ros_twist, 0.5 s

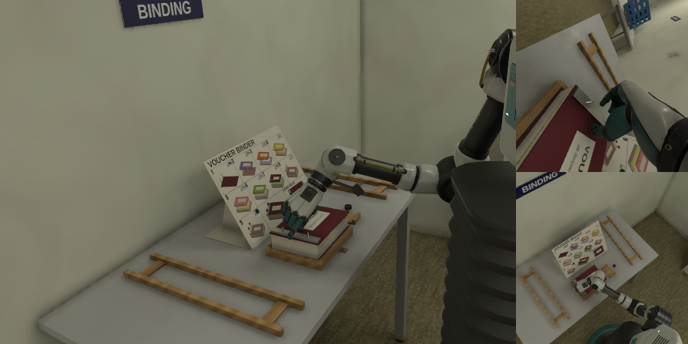R 515 -238 87, 40 -13 -91, 37 93 4, 27, tips 15 16 124, 15 73 125, 7 43 73, -10 41 64, -21 39 59. Base. Camera 345 845 696, 22 -91 -36, -98 -20 -9

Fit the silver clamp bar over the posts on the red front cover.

twist: {linear: {x: 0.000, y: -0.001, z: 0.058}, angular: {x: -0.01, y: 0.00, z: 0.02}}
gripper: {position: 0.024}
thumb: {thumb_x: 0.000, thumb_y: 0.010, thumb_z: 0.001}
index: {index_x: 0.000, index_y: 0.000, index_z: 0.000}
middle: {middle_x: 0.000, middle_y: 0.000, middle_z: 0.000}
ring: {ring_x: 0.000, ring_y: -0.003, ring_z: 0.004}
little: {little_x: 0.000, little_y: 0.000, little_z: 0.000}
cmd_vel: {linear: {x: 0.000, y: 0.000}, angular: {z: 0.000}}
